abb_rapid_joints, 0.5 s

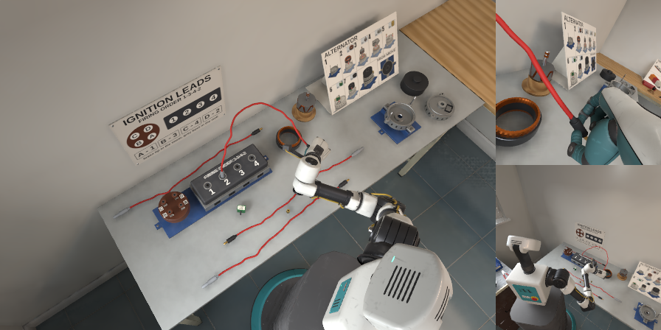R joints -10 35 112 -21 -102 106, 328 -521 128, 21 -31 -93, -18 -95 27, 1, tips 18 33 107, 19 54 109, 7 46 62, -10 43 55, -22 43 50. Torso joints 450. Base. Camera 227 175 1374, 21 -37 -90, -88 -48 -1
MoveAbsJ [-10.1,34.9,112.1,-20.8,-101.7,106.4], vmax, fine, tool0;
g_MoveTo 1.5;
Set_thumb [17.8,33.2,106.7];
Set_index [18.7,53.9,108.7];
Set_middle [6.7,45.5,62.0];
Set_ring [-10.1,43.1,55.4];
Set_little [-22.2,42.5,50.3];
Set_torso [450.0];
Set_base [0.0,0.0,0.0];

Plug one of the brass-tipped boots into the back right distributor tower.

MoveAbsJ [-9.6,34.5,111.7,-21.2,-101.6,105.8], vmax, fine, tool0;
g_MoveTo 0.0;
Set_thumb [17.7,37.2,103.7];
Set_index [21.8,41.5,100.5];
Set_middle [6.7,45.7,62.0];
Set_ring [-10.2,42.8,55.5];
Set_little [-21.7,42.1,50.4];
Set_base [0.1,-0.1,0.0];
